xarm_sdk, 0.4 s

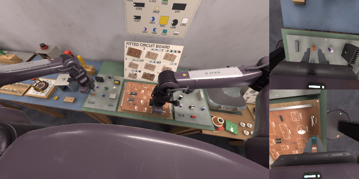R 335 -86 63, 0 -1 -100, -100 0 0, 15. L 406 375 39, 0 0 -100, 100 0 0, 27. Base. Camera 123 12 630, 51 8 -85, 15 -99 0
right.set_servo_cartesian([335.4, -86.4, 62.7, 180.0, -0.4, -90.0])
right.set_gripper_position(115)
left.set_servo_cartesian([406.1, 374.6, 39.2, 179.9, 0.1, 90.1])
left.set_gripper_position(206)
base.move(0.0, 0.0, 0.0)

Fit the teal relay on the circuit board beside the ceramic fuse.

right.set_servo_cartesian([335.7, -86.6, 55.4, 180.3, 0.1, -90.0])
right.set_gripper_position(39)
left.set_servo_cartesian([405.2, 374.6, 31.3, 179.9, 0.1, 90.1])
